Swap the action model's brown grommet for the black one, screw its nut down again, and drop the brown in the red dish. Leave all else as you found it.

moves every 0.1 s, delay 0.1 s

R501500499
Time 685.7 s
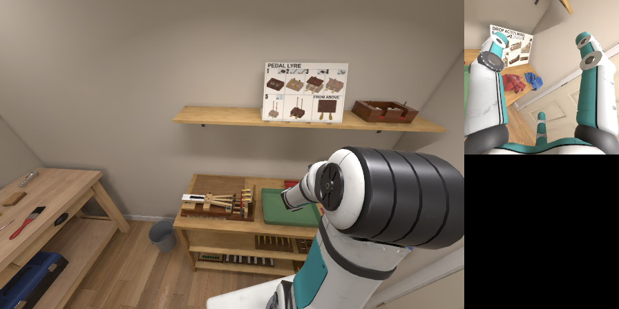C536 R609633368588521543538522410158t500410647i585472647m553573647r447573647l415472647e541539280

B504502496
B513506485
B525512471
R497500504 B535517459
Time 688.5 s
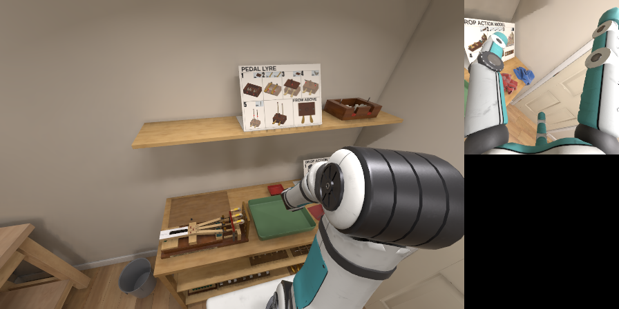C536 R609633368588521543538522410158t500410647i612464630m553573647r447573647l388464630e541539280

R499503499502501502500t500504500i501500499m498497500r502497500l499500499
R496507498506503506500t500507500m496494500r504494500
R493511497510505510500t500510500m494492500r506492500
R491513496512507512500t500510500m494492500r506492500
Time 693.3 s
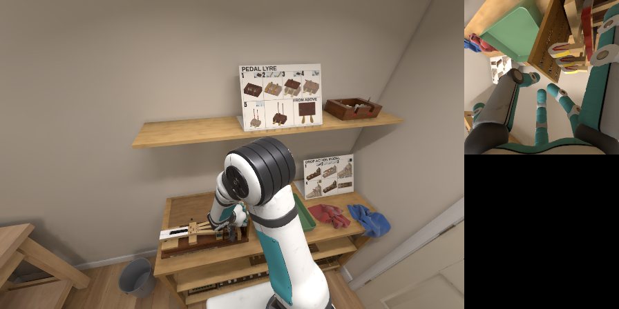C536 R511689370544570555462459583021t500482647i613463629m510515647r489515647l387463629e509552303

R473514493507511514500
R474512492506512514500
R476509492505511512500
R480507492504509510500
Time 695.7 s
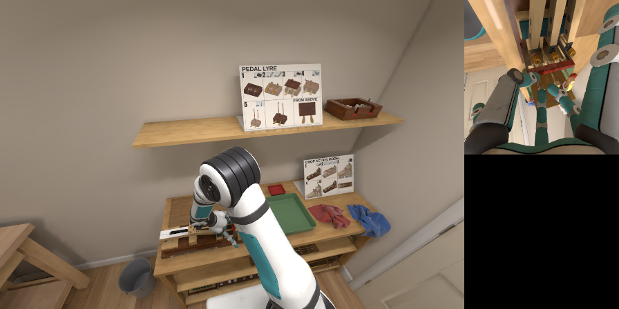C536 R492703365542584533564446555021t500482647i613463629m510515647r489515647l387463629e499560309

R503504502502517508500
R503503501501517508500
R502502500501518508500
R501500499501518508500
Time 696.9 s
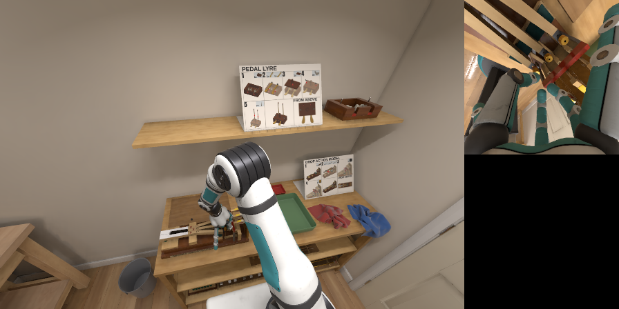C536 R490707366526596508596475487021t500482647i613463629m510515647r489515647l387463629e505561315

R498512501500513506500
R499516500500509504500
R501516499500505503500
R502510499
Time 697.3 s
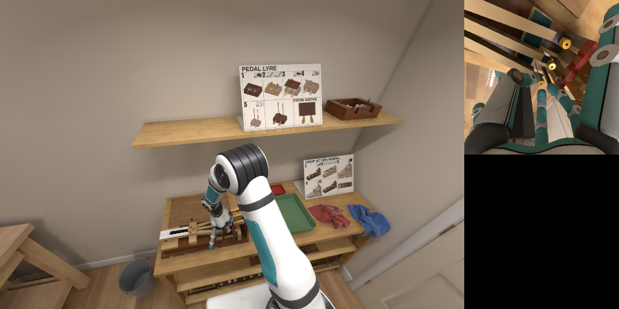C536 R489714366521598504594481473021t500482647i613463629m510515647r489515647l387463629e505565319

hold
R501499499
hold
hold
R501499499500501500500
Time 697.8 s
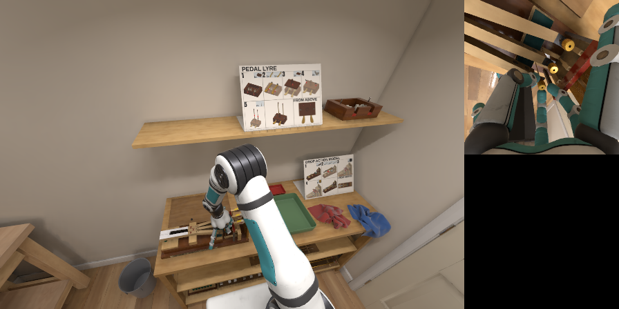C536 R489714366520598504594481473021t500482647i613463629m510515647r489515647l387463629e505565320

R502498499
hold
hold
R502499499t500501500
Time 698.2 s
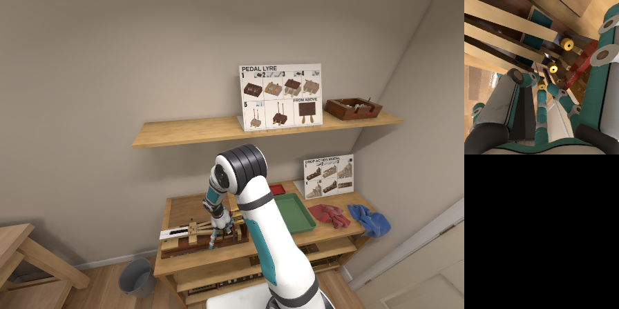C536 R490714366520598504594481472021t500482647i613463629m510515647r489515647l387463629e505565320

Rt500504500m498497500r502497500
Rt500505500m497496500r503496500
Rt500505500m497496500r503496500
Rt500502500m497495500r503495500
Rt500500499m497495500r503495500
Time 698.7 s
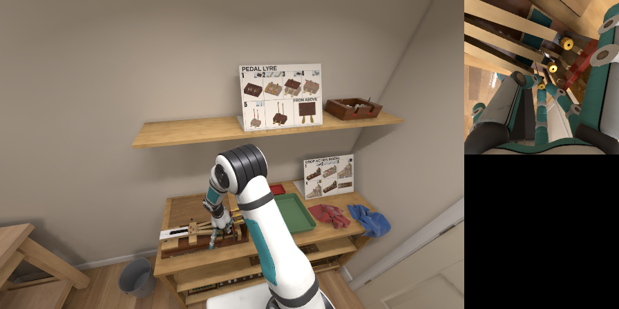C536 R490714366520598504594481472012t500486647i613463629m508511647r492511647l387463629e505565320

Rm500499499r502497499
Rt500511495i498501502m495494495r505494495l503501502
Rt500519490i495502504m491489491r508489491l506502505
R501499499498487500500t500523486i494502505m488485488r511485488l506502505
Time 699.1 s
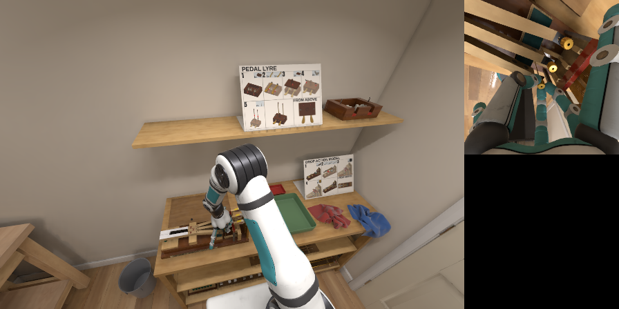C536 R490714366520598504594481472008t500487647i610464631m507510647r493509647l390464631e505565320

R501499499493466499500i494502505m488484487r511485487l506502505
R502499499490453498500i494502505r512485487l506502505
R502499499490450498500t500520487i494502505l506502504
R502498498492463498500i494502504m490484488r514486487l506502504
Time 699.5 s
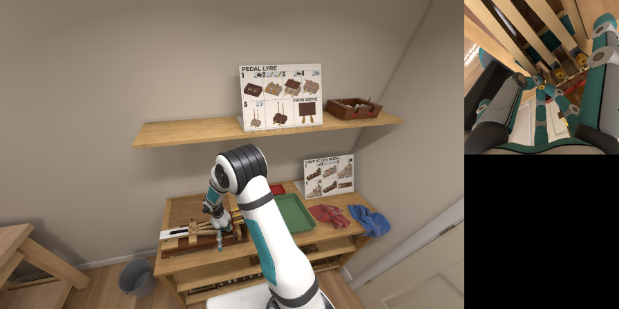C536 R490714366520598504592480532008t500488646i603466637m506510646r492509647l397467637e505565320

R502498499496483499500i494502504l506502504
Ri494502504l507502504
Ri494502504l507502504
Rt500519488m489485489r512486488l506502503
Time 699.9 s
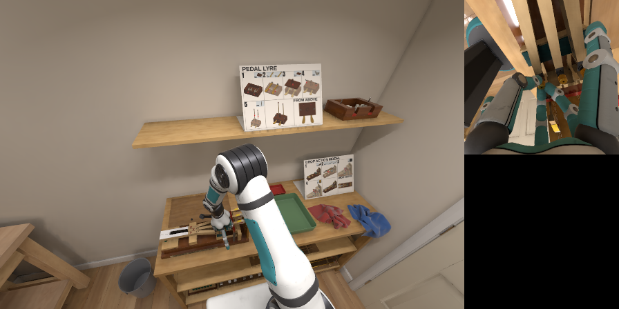C536 R490714366520598504586481547007t500488646i596469642m507509646r493509646l405469642e505565320

Rt500509495i499500500m495493495r506493495l501500500
Rt500500499i503499498m499500500r500500501l496499498
Rt500499500m500501500r500501500
hold
Rt500500499m500501499r500501499
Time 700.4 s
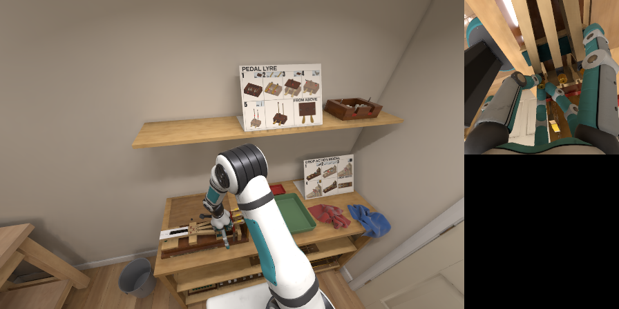C536 R490714366520598504586480546012t500485647i597468641m508511647r492511647l403469641e505565320

Rt500500499m501501499r499501499
Rt500499499r499502499
Rm501501500r499501500
R500500502501504500500
R499500506503511500500
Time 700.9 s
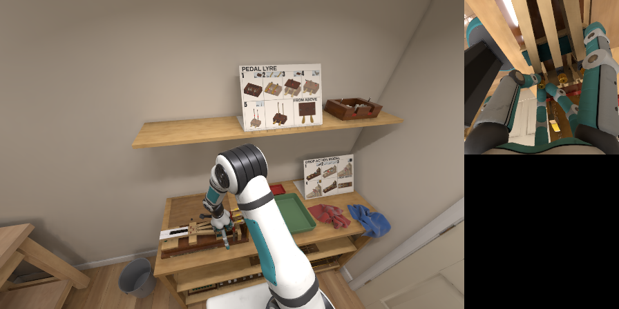C536 R490714366521598504587480544015t500484646i597468641m509512646r491512646l403469641e505565320

R503499504504516501500
R509499498504517501500
R508499491503514501500t500501500
R501499486502509500500
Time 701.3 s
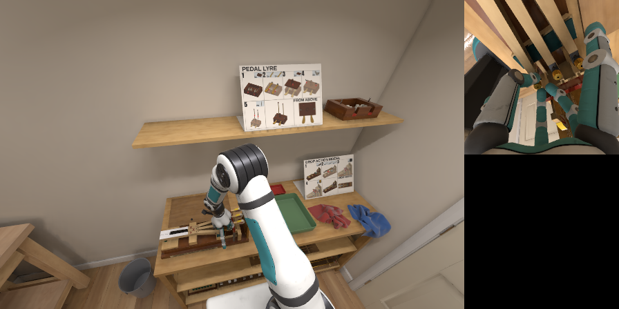C536 R491714366520598504595479522017t500481647i597468641m509512646r491512647l403469641e506564320

R495500490t500505499
R490500500500501500500t500504499
R493499508t500501500i503499498l498499499
R501499512t500499500m500496499
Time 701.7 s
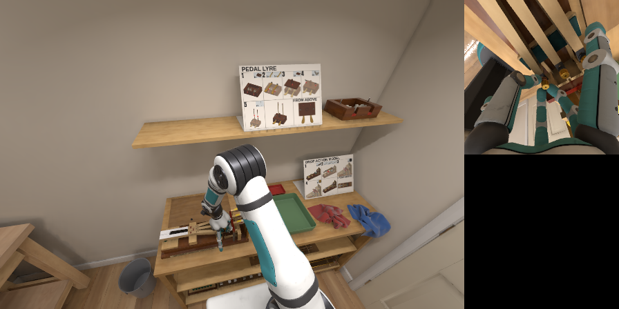C536 R488714366521598504596479518016t500486646i598468641m509516648r490513647l403469641e504565320

R509499507m499495498r501500499
R513499499m500498499
R509499491r502499499l499500499
R501499486m500501500
